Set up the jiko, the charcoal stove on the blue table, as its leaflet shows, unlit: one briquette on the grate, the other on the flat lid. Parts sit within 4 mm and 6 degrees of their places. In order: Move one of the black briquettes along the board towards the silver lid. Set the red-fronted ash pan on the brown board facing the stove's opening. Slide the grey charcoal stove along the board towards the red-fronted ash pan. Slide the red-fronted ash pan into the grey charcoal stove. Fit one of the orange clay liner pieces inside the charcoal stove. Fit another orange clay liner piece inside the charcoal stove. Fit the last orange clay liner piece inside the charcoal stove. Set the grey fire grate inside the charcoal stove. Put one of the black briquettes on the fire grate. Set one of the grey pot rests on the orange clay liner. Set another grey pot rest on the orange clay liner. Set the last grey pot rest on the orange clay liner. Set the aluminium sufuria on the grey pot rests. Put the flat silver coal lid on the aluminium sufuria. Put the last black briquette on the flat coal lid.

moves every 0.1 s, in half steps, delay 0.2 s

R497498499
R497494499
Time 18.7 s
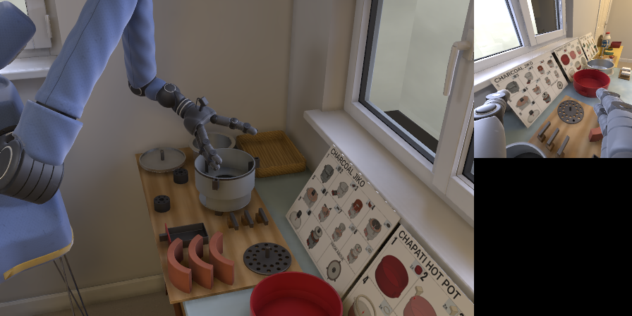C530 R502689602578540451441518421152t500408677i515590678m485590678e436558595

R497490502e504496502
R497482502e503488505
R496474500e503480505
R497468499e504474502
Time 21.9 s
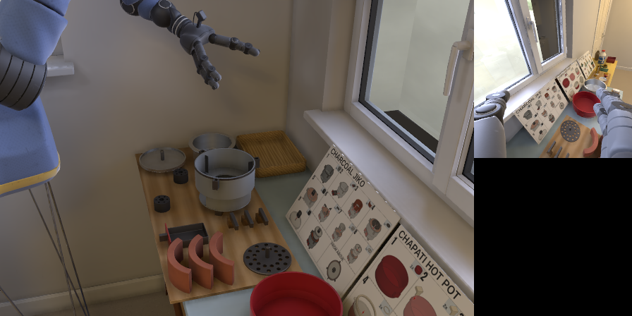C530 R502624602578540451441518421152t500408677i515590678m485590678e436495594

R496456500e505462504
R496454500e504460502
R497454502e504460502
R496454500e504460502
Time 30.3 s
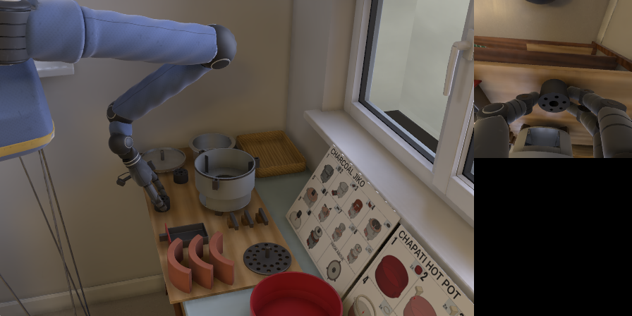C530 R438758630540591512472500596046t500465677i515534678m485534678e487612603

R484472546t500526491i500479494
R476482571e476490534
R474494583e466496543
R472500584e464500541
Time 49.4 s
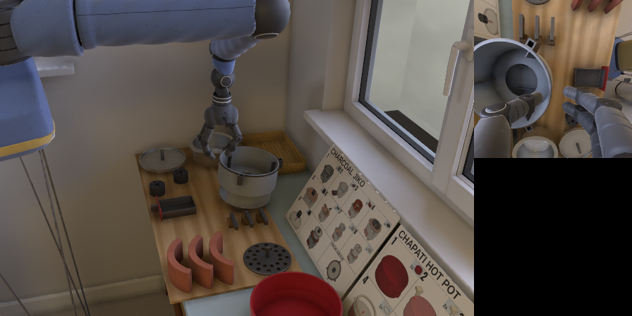C530 R490717640495600499404495473036t500470677i515528678m485529678e517575552

R498540501
R496532500
R496518500
hold
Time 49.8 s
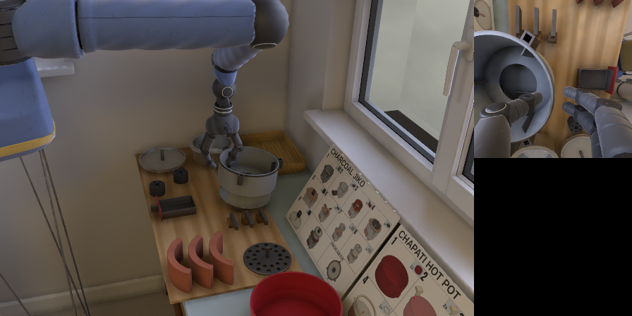C530 R490725641495600499404495473036t500470677i515528678m485529678e516580553

hold
R497496499
hold
hold
R500498500
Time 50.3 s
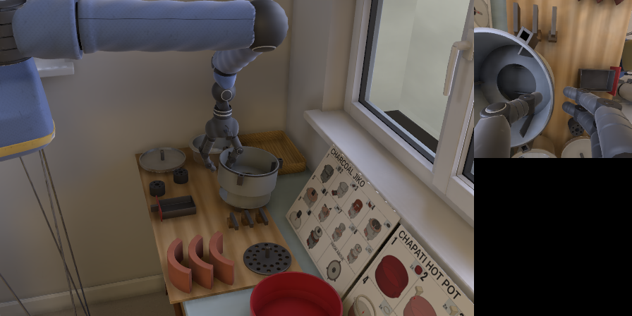C530 R490727640495600499404495473036t500470677i515528678m485529678e516582553

Re499496503
hold
hold
hold
R497496499t500505500i500495500m500495500
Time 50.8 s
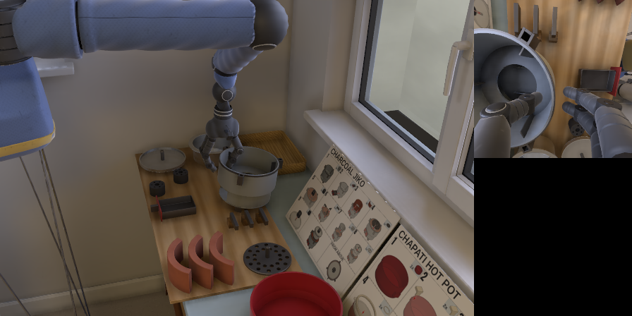C530 R490727640495600499404495473036t500470677i515528678m485529678e516581553

hold
Rt500505500i500495500m500495500
Rt500505500i500495500m500495500
Rt500505500i500495500m500495500
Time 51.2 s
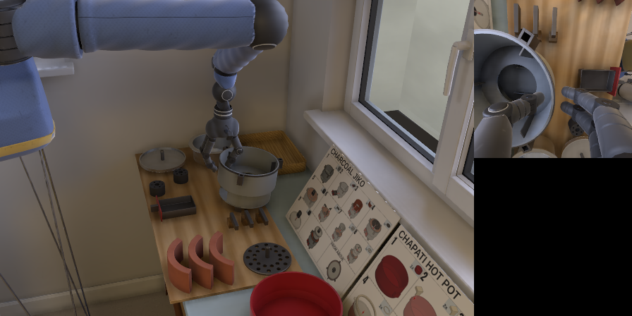C530 R490727640495600499404495473028t500474677i515524678m485525678e516581553

Rt500505500i500495500m500495500
Rt500505500i500495500m500495500
Rt500505500i500495500m500495500
Rt500505500i500495500m500495500
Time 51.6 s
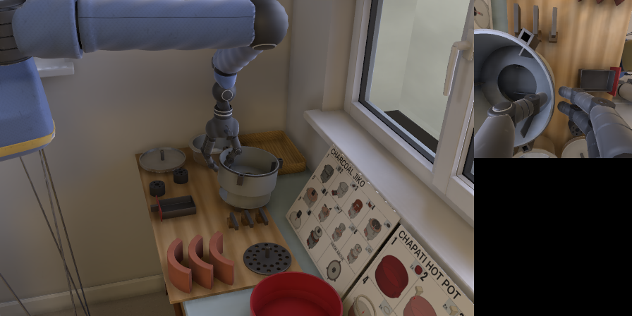C530 R490727640495600499404495473017t500480677i515519678m485519678e516581553

Rt500505500i500494500m500495500
Rt500505500i500494500m500495500
Rt500505500i500494500m500495500
Rt500505500i500495500m500495500
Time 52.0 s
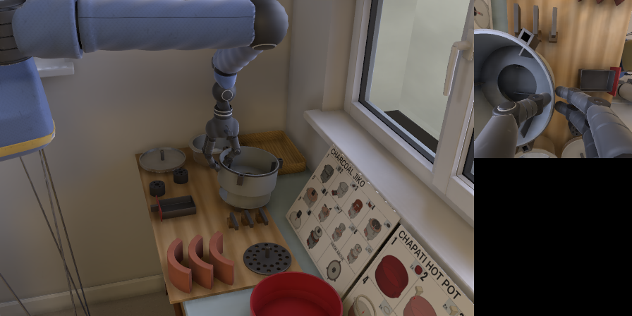C530 R490727640495600499404495473004t500486677i515512678m485513678e516581553

Rt500502499i500497499m500498499
Rt500511494i500490495m500492496
Rt500520488i500483491m500485492
R496498500t500524486i500481489m500483491
R494498499501500497500t500523487i500481490
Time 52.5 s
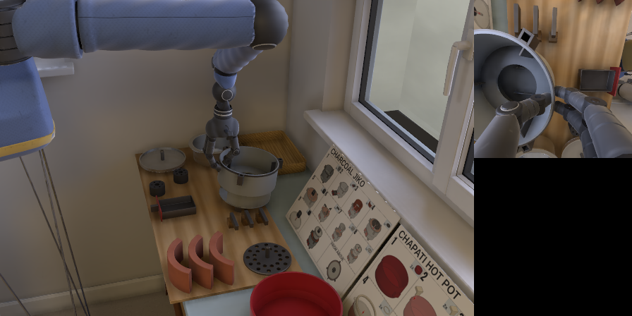C530 R490727640495600499404495473000t500489676i515509679m485509678e516581553

R492498498500500496500
R487500499501500494500m500484493
R485502498502500492500
R482502497502500492500
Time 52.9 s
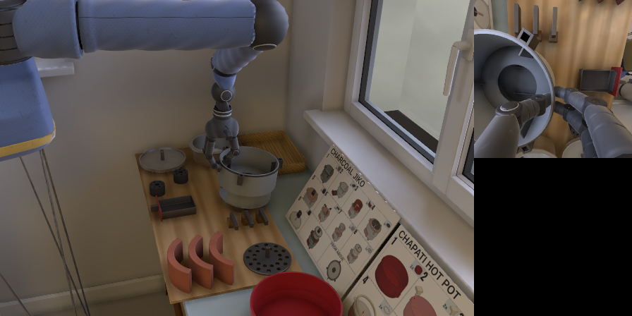C530 R490727640496600499404496473000t500490675i515508677m485508677e516581554

R482504497502500492500
R482504497502500492500
R482504497503500489500
R482504497503500489500
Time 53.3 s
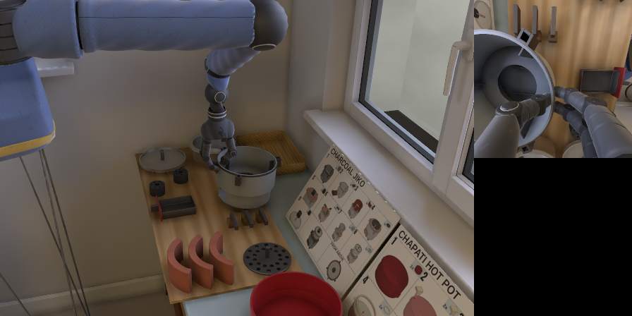C530 R488728640503600501404503474000t500490675i515508677m485508677e516582554

R485502498502500492500
R485502498500500493500
R483502496501500494500
R485502498501500494500
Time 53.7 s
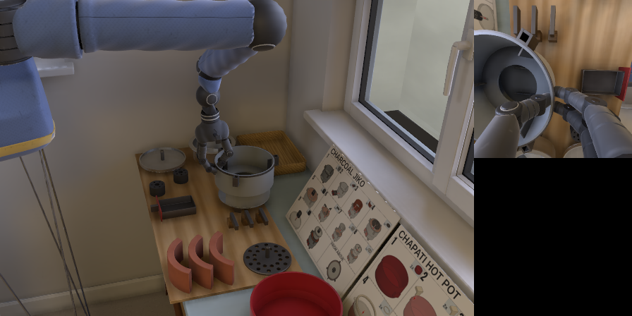C530 R486729639508600502404509474000t500490676i515508677m485508677e516582556

hold
hold
hold
hold
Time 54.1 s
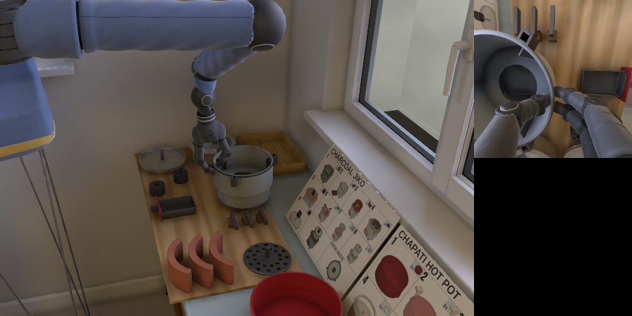C530 R484730639512599503404512474000t500490676i515508677m485507677e515583557

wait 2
R483502496
R475502494
R466500491
R460498489
R458498489
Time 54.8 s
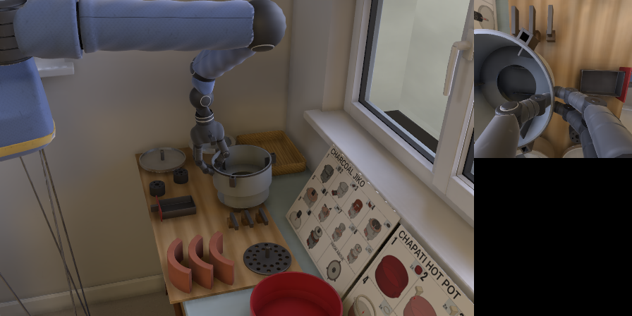C530 R483730638512599503404512474000t500490676i515507677m485507677e515583557

R458498489e496502512
R460498489498500501500
R460500489498500504500
R463498490
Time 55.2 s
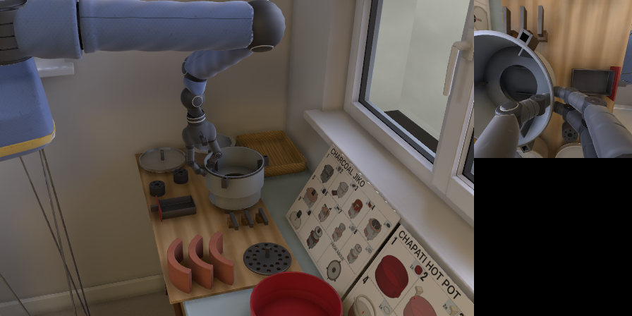C530 R475729636512599503404512474000t500489676i515507677m485507677e515583559

R467496492498498504500
R475496494
R486498497499500503500
hold
